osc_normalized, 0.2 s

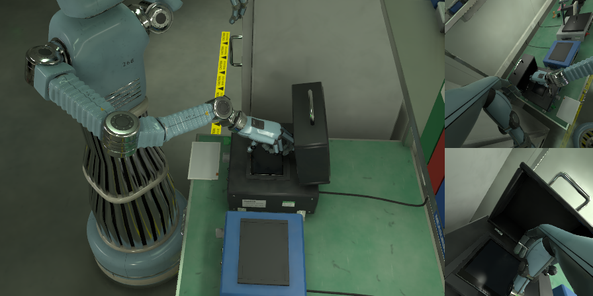R 529 259 942, 4 3 -100, 71 70 5, 90, tips 15 14 123, 24 120 128, 7 121 127, -9 63 71, -21 61 63. L 269 258 1332, -40 -15 -91, -85 -31 42, 108, tips 16 -23 126, 25 -155 127, 6 -155 127, -11 -156 122, -28 -156 103. Camera 1215 -524 2115, -51 43 -75, 66 75 -2

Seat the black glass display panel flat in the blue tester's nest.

[-0.009, -0.015, 0.000, -0.008, 0.006, 0.000, -0.99, 0.000, 0.043, 0.017, 0.008, 0.077, -0.001, 0.000, 0.078, -0.001, 0.000, 0.000, 0.000, 0.000, 0.000, 0.000, 0.000, 0.000, 0.000, 0.000, 0.000, 0.000, -1.00, 0.000, 0.000, 0.000, 0.000, 0.000, 0.000, 0.000, 0.000, 0.000, 0.000, 0.000, 0.000, 0.000, 0.000, 0.000]
